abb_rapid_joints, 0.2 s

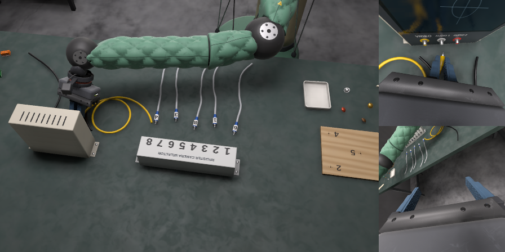R joints 34 31 -25 139 -117 87 28, 596 -56 211, 38 69 -61, 71 -64 -29, 110. L joints 64 37 -61 71 -146 77 64, 1054 406 16, 49 32 -81, 56 -83 0, 11. Torso joints 617. Camera 1038 1067 901, -25 -45 -86, -85 52 -3
T_ROB_R: MoveAbsJ [34.2,31.3,-24.5,138.7,-116.8,86.5,27.6], vmax, fine, tool0;
T_ROB_R: g_MoveTo 110.0;
T_ROB_L: MoveAbsJ [64.2,36.6,-60.7,70.6,-145.7,77.5,63.7], vmax, fine, tool0;
T_ROB_L: g_MoveTo 10.6;
Set_torso [617.2];

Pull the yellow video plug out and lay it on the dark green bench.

T_ROB_L: g_MoveTo 30.6;
